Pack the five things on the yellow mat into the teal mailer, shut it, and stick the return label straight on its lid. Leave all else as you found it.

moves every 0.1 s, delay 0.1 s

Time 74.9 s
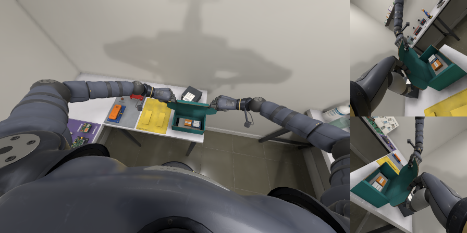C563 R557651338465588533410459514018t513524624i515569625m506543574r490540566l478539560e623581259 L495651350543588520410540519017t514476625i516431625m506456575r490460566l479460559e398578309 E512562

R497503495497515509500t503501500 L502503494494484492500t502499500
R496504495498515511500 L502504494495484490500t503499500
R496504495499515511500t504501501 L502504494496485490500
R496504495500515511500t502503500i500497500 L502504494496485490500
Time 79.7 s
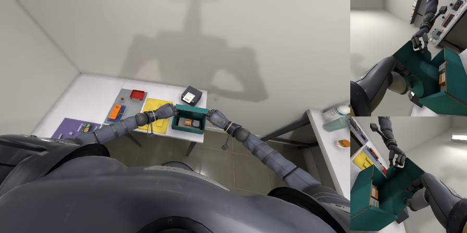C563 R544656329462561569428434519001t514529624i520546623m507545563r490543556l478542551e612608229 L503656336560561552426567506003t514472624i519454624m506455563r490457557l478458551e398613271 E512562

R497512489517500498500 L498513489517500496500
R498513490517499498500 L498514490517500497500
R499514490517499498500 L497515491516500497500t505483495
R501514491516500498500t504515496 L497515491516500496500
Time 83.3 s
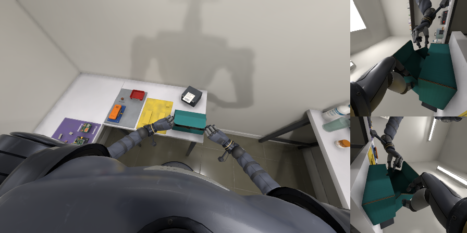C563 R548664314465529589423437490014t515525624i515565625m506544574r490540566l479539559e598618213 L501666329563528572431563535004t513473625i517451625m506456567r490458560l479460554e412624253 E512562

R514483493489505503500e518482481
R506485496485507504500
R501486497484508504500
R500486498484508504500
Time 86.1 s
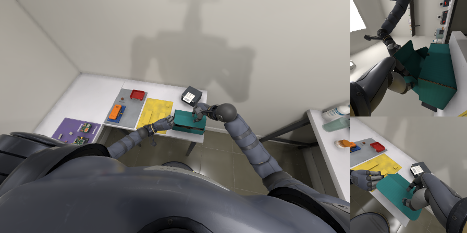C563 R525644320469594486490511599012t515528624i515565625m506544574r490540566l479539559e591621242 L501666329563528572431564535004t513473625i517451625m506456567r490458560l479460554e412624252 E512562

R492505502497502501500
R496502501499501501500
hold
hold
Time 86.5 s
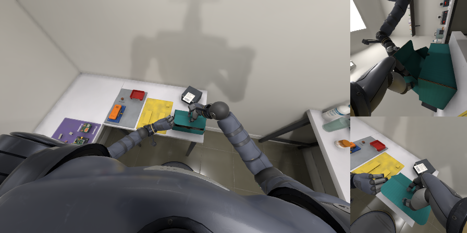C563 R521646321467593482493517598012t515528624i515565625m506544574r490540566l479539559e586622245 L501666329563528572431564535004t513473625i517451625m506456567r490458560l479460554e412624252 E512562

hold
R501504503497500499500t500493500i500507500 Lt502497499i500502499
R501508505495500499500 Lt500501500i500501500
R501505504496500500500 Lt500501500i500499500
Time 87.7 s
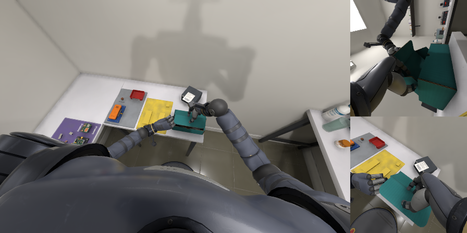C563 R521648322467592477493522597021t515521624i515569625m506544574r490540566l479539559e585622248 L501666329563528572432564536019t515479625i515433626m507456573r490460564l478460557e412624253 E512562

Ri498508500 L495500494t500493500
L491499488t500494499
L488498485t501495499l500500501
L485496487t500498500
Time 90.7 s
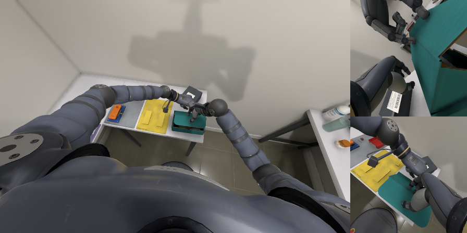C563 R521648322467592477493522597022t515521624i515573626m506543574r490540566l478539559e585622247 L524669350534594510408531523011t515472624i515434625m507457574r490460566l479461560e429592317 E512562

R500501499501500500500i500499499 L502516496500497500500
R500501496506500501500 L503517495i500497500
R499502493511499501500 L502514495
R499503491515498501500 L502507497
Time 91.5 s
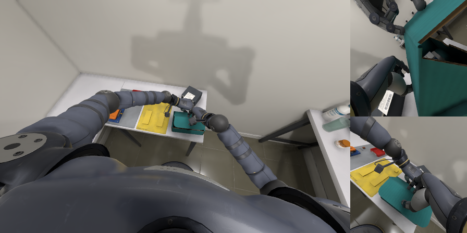C563 R520650320467594503491494599021t515522624i515573625m506543574r490540566l478539559e588624233 L526677348533594511407531520021t515479624i515428625m507457574r490460566l479461560e432597314 E512562

R498508497518502493500
R499508498517503493500
R499509499517504493500
R499510501517504493500
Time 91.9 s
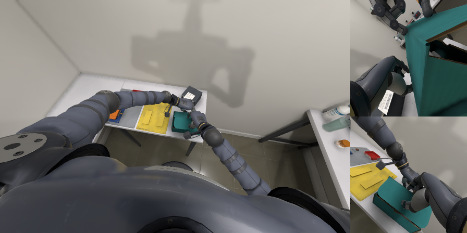C563 R520653319477593528491470595023t515520624i515572625m506543574r490540566l478539559e584626220 L526677348533594511407531520021t515479624i515428625m507457574r490460566l479461560e432597314 E512562

R500511502517504492500
R501513505516505492500t499502500i500499501e465504473
R501515507515505493500t499503500e463503479
R501513507513504496500e467501483
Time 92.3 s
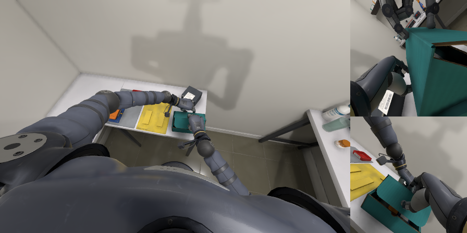C563 R521657321490585551492448585023t516520625i515572625m506543574r490540566l478539559e572628208 L526677348533594511407531520021t515479624i515428625m507457574r490460566l479461560e432597314 E512562

R502511504511502499500e472500485
R503509503510501501500e471499486
R502512501508500501500i500499499e475498490
R500515498508500501500e496499498
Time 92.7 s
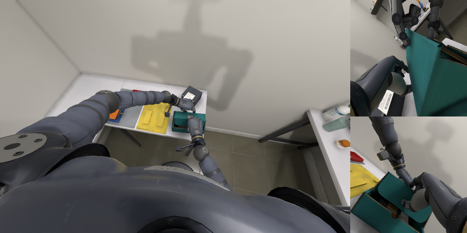C563 R521660323494575565493434575021t516522624i515572626m506543574r490540566l478539559e559628201 L526677348533594511407531520021t515479624i515427625m507457574r490460566l479461560e432597314 E512562

R499513497508500501500t499500500e522502510 Li500501500
R500508499507500501500e530502514
R502504501504500501500e517501510
R501502502e505501504
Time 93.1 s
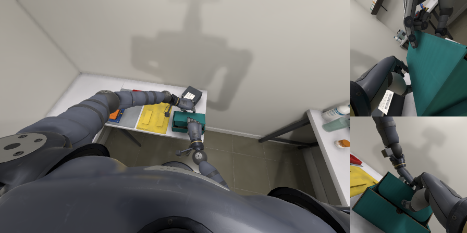C563 R521664321493568573493427568021t515522624i515573625m506543574r490540566l478539559e564628202 L526677348533594511407531520021t515479624i515428625m507457574r490460566l479461560e432597314 E512562

hold
hold
R502502500497499500500t500497500i501500500
R501502498494497499500e493498492
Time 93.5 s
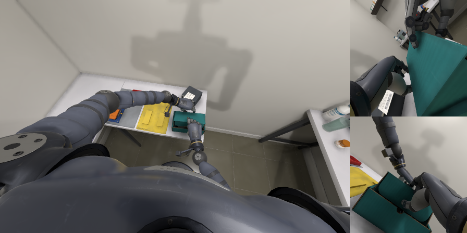C563 R521665321493567574494426567021t514522624i515573625m506543574r490540566l478539559e565628203 L526676348533594511407531520021t515479624i515428625m507457574r490460566l479461560e432597314 E512562

R498501499493498499500t500497500e471497486
R499499500493499499500t499498500i500499500
R502494501e464496488
R502492503498501500500e518503505
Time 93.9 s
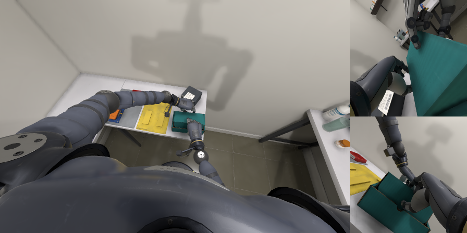C563 R520665320491574566491433574026t515518624i515575625m506543574r490540566l478539559e551626197 L525677348533594511407531520021t515479624i515428625m507457574r490460566l479461560e431597314 E512562

R502501499492500499500e555506519
R502508495485499498500
R501509493482499497500t500502500i500499500
R499509493481500497500
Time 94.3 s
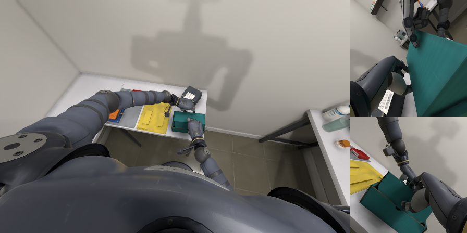C563 R521665319492582557490442581027t515518624i515576626m506543574r490540566l478539559e566628202 L526677348533594511407531520021t515479624i515428625m507457574r490460566l479461560e431597314 E512562

R498510493482500497500i499496499 Li500499500
R498513494489499498500
R499515495i500494499
R500514496
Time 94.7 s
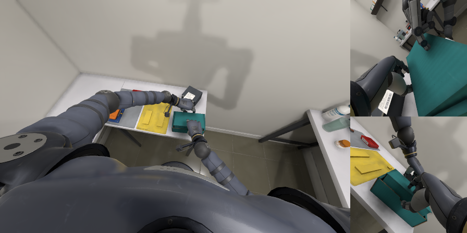C563 R521669315495593537487463592026t515519624i514577625m506543574r490540566l478539559e576628211 L526677348533594511407531520021t515479624i515427625m507457574r490460566l479461560e432597314 E512562

R500511498i501494500
Ri501494500
hold
R500501500
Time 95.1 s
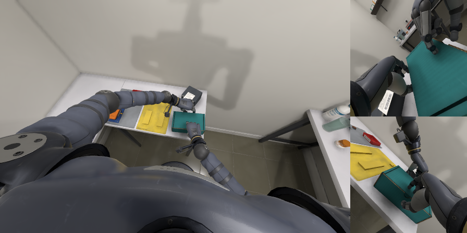C563 R521674315495593537487463592025t515519624i514575625m506543574r490540566l478539559e574628210 L526677348533594511407531520022t515479624i515427625m507457574r490460566l479461560e432597314 E512562

R500501499500500500500i501495500
hold
Ri501494499
R500500500t500504500i500492499 L499498500t500497500i500503500
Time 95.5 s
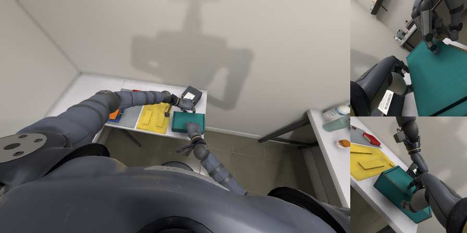C563 R521674315495593537487462592025t515519624i515575626m506543574r490540566l478539559e574628210 L526677348533594511407531520022t515479624i515427625m507457574r490460566l479461560e432597314 E512562

R500492501t500510500i500493500 L497492499t501495499i501505499r500500499
R501483501500499500500t500505500i500495500 L494484498500499500500t500498500i500503500r499500500
R505479505498494500500t500504500i500495500 L492477498500498499500t500495499i500505499r500500499l500500499
R509480507496488499500t500502499e542490531 L491474498500496498500t501488497i501512497m500500497r500500497l500500498
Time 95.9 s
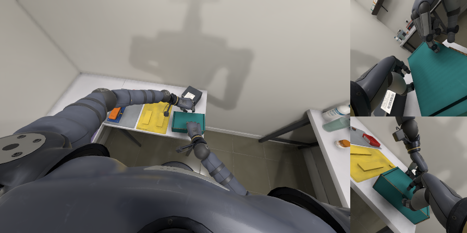C563 R521670315495593537487463592015t515526624i515569626m506543574r490540566l478539559e575628210 L524673348533594511407531520016t515475624i516431625m507457574r490460566l479461560e428594315 E512562

R511483510495484498500t501511497i502489497m500500498r500500498l501500499e550484538 L492479501500491496500t500499500i500502500m499500500r500499500l500499500
R513485511494483498500t500502500i500497500m500501500r500500499l501500500e548478540 L494485503500487494500t500496499i500505499m500500498r500500499l500500499
R513486510494483498500t501508499i501492498m500500498r500500498l500500499e545473541 L495490504500485493500t499508502i499492502m500500502r500500502l500500501
R512486510494483498500t500497501i499504501m500500501r500500501l500500501 L496493505500485493500
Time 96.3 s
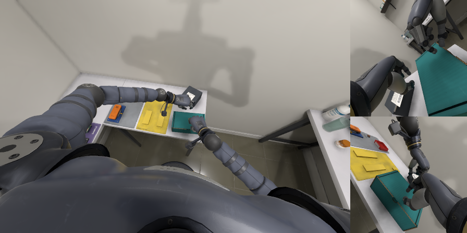C563 R525663318490595529467470589004t516533623i516560624m506543573r490540565l479539559e594621225 L521664348537592516407536508008t515470623i516437624m506457573r490460565l479461559e418590315 E512562

R513486510494483499500 L496494505500485493500
R513487510494482499500 L497494505500485492500
R513490510494482498500t499498501 L497495505501485492500
R513491511494483498500 L497495505501485493500
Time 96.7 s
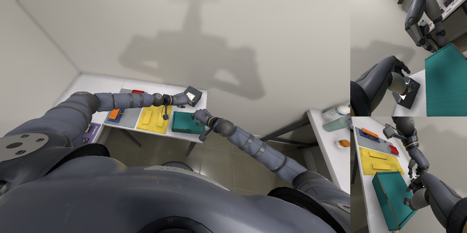C563 R531657322487598517444478580008t515530624i516564625m506544574r490540566l479539560e611607242 L520661351542587525412546487017t515476624i515431625m506457574r490460566l479461559e413595309 E512562

R512493511494483499500 L497495505500485493500
R512496510494483499500 L497497505500485493500
R512499510494483498500 L497501506501485493500e502525474
R512500511494483498500 L497503507501484493500
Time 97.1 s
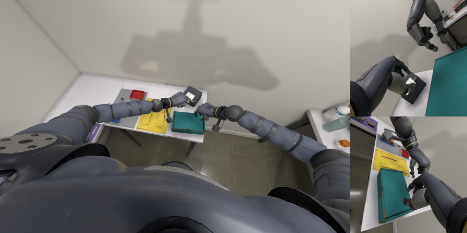C563 R536655326487599506424487564009t515529625i515564625m506544574r490540566l479539560e618592256 L518659353544583535423555468017t515476624i515431625m506457574r490460566l479461559e410603299 E512562

R512500511494483499500 L497506508500484492500
R511501510494483499500 L496509509500485492500
R511501510494483498500 L496512509501485493500
R510501509494483498500 L496513509501485493500
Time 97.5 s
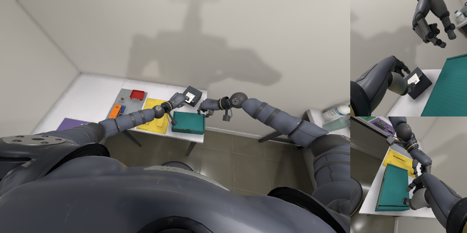C563 R542655330490599494410494543009t515529625i515564625m506544574r490540566l479539560e616588265 L517661358544578545439563452017t515476624i515431625m506457574r490460566l479461559e415616285 E512562

R509501508495485499500 L496512508500487494500e535525459
R507501506497489499500 L496510506500490496500e526515474
R504500505498493499500 L498505504501494498500e513506489
R502500502 Le503501498
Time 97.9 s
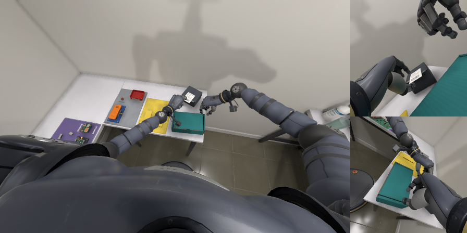C563 R546655334494599485403498523009t515529625i515564625m506544574r490540566l479539560e610588272 L515666361541574554455567441017t515476624i515431625m506457574r490460566l479461559e428627268 E512562

hold
hold
hold
hold
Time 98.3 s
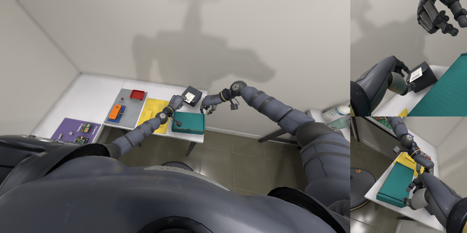C563 R547655334495599484402499521009t515529625i515564625m506544574r490540566l479539560e609587273 L515666362540573555457568441017t515476624i515431625m506457574r490460566l479461559e429627268 E512562

L500500501
L502503504
L506507509
L510510513
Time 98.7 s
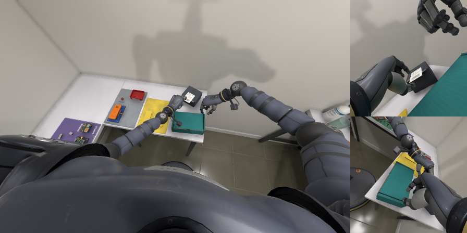C563 R547655334495599484402499521009t515529625i515564625m506544574r490540566l479539560e609587273 L515667362540573555456568441017t515476624i515431625m506457574r490460566l479461559e429627269 E512562

L510511514500499500500
L509509513
R500500500 L508508510
L505506507
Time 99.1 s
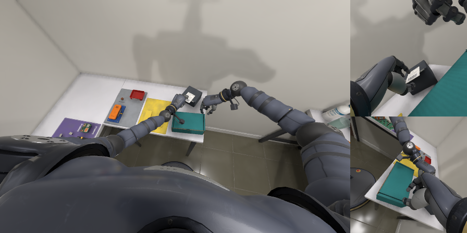C563 R547655334495599484402499521009t515529625i515564625m506544574r490540566l479539560e609587273 L519671368540573555457568441017t515476624i515431625m506457574r490460566l479461559e433625278 E512562

hold
L500500501
hold
hold
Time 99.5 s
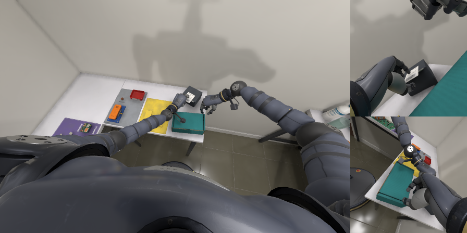C563 R547655334495599484402499521009t515529625i515564625m506544574r490540566l479539560e609587273 L521673370540573555457568441017t515476624i515431625m506457574r490460566l479461559e435624281 E512562

Lt501495500i500504500
hold
Lt500495500i500505500
Lt500496500i500505500
Lt500497500i500505500
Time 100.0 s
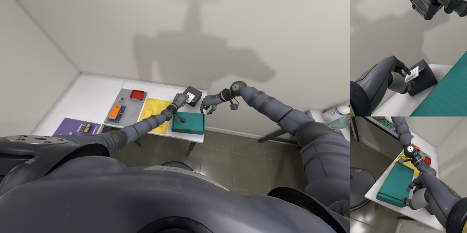C563 R547655334495599484402499521009t515529625i515564625m506544574r490540566l479539560e609587273 L521673370540573555457568441010t515471624i515435625m506457574r490460566l479461559e435624281 E512562

Lt500497500i500505500
Lt500497500i501505500
Lt500496500i501505500
Lt500496500i501505500
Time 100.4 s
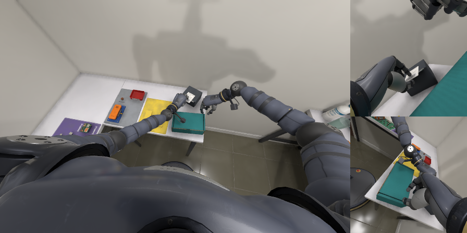C563 R547655334495599484402499521009t515529625i515564625m506544574r490540566l479539560e609587273 L521673370540573555457568441003t515467624i516441626m506457574r490460566l479461559e435624281 E512562

Lt499496500i500505500
Lt500496500
Lt500495500i500500499
Lt500498499i500503499
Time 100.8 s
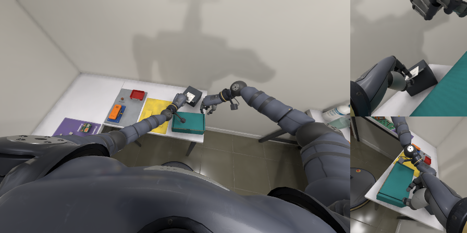C563 R547655334495599484402499521009t515529625i515564625m506544574r490540566l479539560e609587274 L521672370540573555457568441000t515465625i516444626m506457574r490460566l479461559e435624282 E512562

Lt501494498i502509497m500500499r500500499
Lt501492497i502512496m500500497r500500497l500500498
Li502511497l501500497
Lt500494498i501508497m500500497r500500497
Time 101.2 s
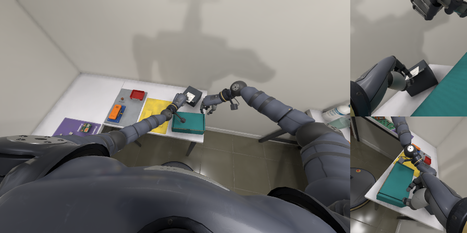C563 R547655334495599484402499521009t515529625i515564625m506544574r490540566l479539560e609587274 L521672370540573555457568441000t515462624i516446625m506457572r490460564l478461558e435624282 E512562

Li501509497m500500497r500500497l500499498
Lt500494498i501510496m500500497l500499498
Lt501493498i502511496m500500497r500499498
Lt501492498i502512496m500500497r500499498l500499498
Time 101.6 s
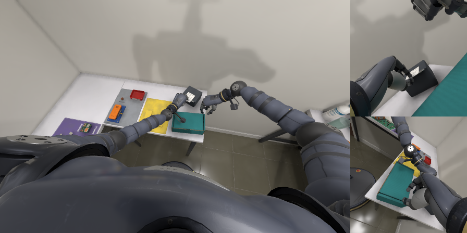C563 R547655334495599484402499521009t515529625i515564625m506544574r490540566l479539560e609587274 L521672370540573556457569441000t515461623i516446626m506457569r490460561l479460555e435624282 E512562

L500499499t500491497i502513495r500499498l500499498
L500492499t501490497i503514495m500499498r500499498l500499498
L500487499t501490497i503516494m500499498r500499498l500500498
L499482497m500499498r500499498l500500498
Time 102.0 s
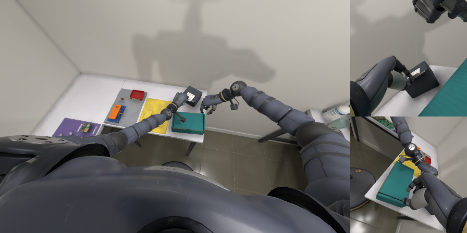C563 R547655334495599484402499521009t515529625i515564625m506544574r490540566l479539560e609587273 L521670370540573555457568441000t515459623i518448625m506456566r490459559l478459553e435624280 E512562

L498479496t501490496i501513494m500499498r499499498
L497479496l500499499
L497480498i501512495m500500499
L497482495500499500500m500500499r500499499
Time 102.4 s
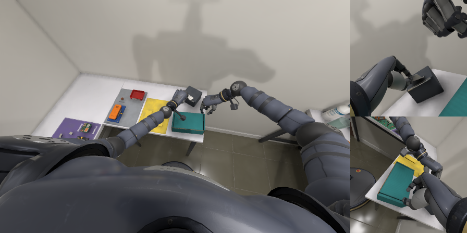C563 R547655334495599484402499521009t515529625i515564625m506544574r490540566l479539560e609587274 L520661369540573555457568441000t515459623i517449625m506455564r490458557l478458551e433626276 E512562

L497481486501496498500
L499481476502493497500
L502490466504488497500
L504500461506484496500e522517448
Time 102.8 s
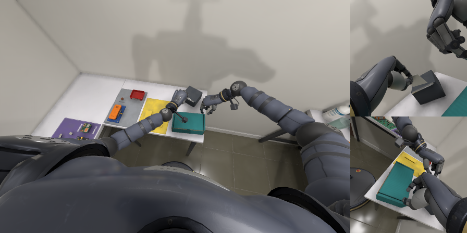C563 R547655334495599484402499521009t515529625i515564625m506544574r490540566l479539560e609587273 L519653362537571560464571439000t515459623i517449625m506455563r490457556l478458551e426625274 E512562

L505506459506483495500e525514450
L505507459506483495500e524509458
L505507460506482495500
L505507460506482495500
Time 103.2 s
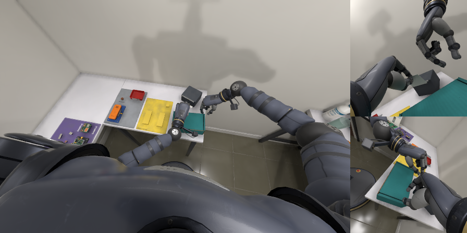C563 R547655334495599484402499521009t515529625i515564625m506544574r490540566l479539560e609587273 L520655344525563574485578439000t515459623i517449625m506455563r490457556l478458551e435630254 E512562

L506507460506483495500
R500501500 L506506463505485495500
R500503500 L504505473504488496500
R500504500 L502503483503492498500t503490497e512499497
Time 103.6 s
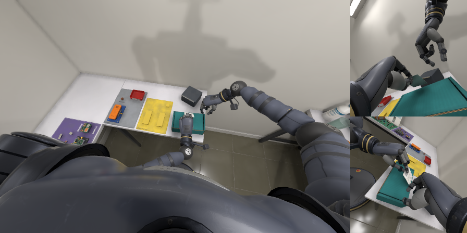C563 R547656334495599484402499521009t515529625i515564625m506544574r490540566l479539560e609587274 L522657328510555583506583444000t515459623i517449625m506455563r490457556l478458551e446631242 E512562

L501502491501496499500e504500504
L500502497500498500500e501500505
Le500500503
hold
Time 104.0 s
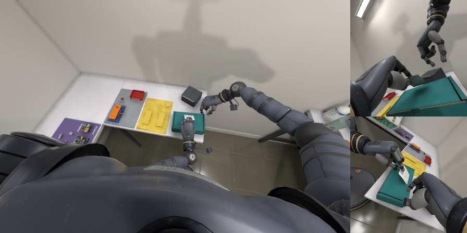C563 R547657334495599484402499521009t515529625i515564625m506544574r490540566l479539560e608588273 L522658324506553585510584447000t515460623i517449625m506455563r490457556l478458551e449631241 E512562

hold
R492502501 L499503503500502498500
R483503502 L497508506499503497500
R472504503 L497511505499503497500
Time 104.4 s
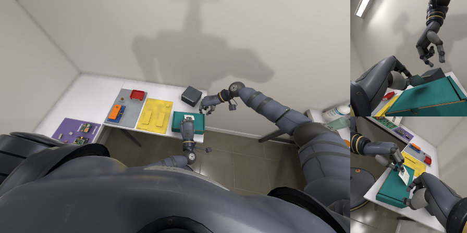C563 R544657335495599484402499521009t515529625i515564625m506544574r490540566l479539560e607588274 L522659325508553584510584446000t515460623i517449625m506455563r490457556l478458551e448631243 E512562

R464506504e482504514 L497511501500502497500
R462510503e478505515 L498510497
R465513503 L499509494
R474513502 L500508494
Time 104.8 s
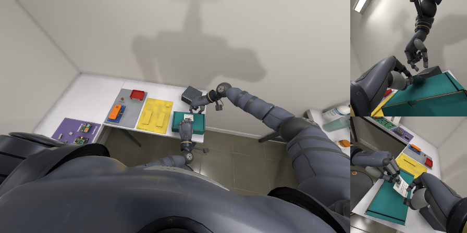C563 R530661336495598483402499521009t515529625i515564625m506544574r490540566l479539560e600591279 L521664325512553584512583446000t515460623i517449625m506455563r490457556l478458551e448631244 E512562

R484511501 L500508495
R493507501 L500506497t504490496
R497503501
hold
